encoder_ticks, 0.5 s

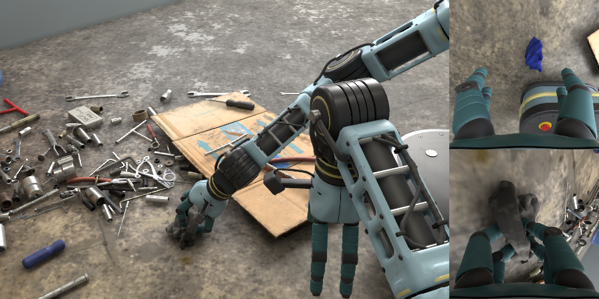R joints 51 13 -80 52 21 -52 74, 632 -131 23, 57 -13 -81, 79 -18 59, 1, tips 18 -18 129, 19 -1 130, -19 7 133, -19 -8 133. L joints 51 53 -42 131 81 -115 157, 360 200 306, 0 0 -100, 0 -100 0, 112, tips 19 66 131, 19 -66 131, -19 -66 131, -19 66 131. Torso joints 10. Camera 441 682 813, 10 -81 -58, -99 -11 -2
2628,2195,1141,2644,2285,1456,2895,1,18,-18,129,19,-1,130,-19,7,133,-19,-8,133,2628,2648,1565,3538,2975,735,3831,112,19,66,131,19,-66,131,-19,-66,131,-19,66,131,10

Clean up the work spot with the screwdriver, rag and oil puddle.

2623,2203,1140,2648,2281,1461,2897,0,19,1,120,19,-30,107,-19,-29,106,-19,29,106,2629,2648,1565,3537,2975,735,3831,112,19,66,131,19,-66,131,-19,-66,131,-19,66,131,10
